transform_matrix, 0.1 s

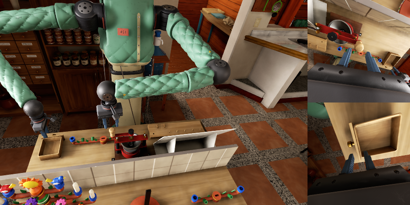R 442 -548 84, 0 0 -100, 100 3 0, 30. L 625 -153 306, 1 0 -100, 9 -100 0, 43. Base. Camera 1236 -127 975, -73 21 -65, 21 97 9
right matrix: -0.031 1.000 0.003 0.442 1.000 0.031 0.001 -0.548 0.001 0.003 -1.000 0.084; gripper: 0.030
left matrix: 0.996 0.088 0.005 0.625 0.088 -0.996 0.001 -0.153 0.005 -0.001 -1.000 0.306; gripper: 0.043
base: 0.000 0.000 0.000

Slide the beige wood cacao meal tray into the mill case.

right matrix: -0.031 1.000 0.003 0.442 1.000 0.031 0.000 -0.548 0.000 0.003 -1.000 0.084
left matrix: 0.966 0.259 0.004 0.605 0.259 -0.966 0.003 -0.163 0.005 -0.002 -1.000 0.304; gripper: 0.063
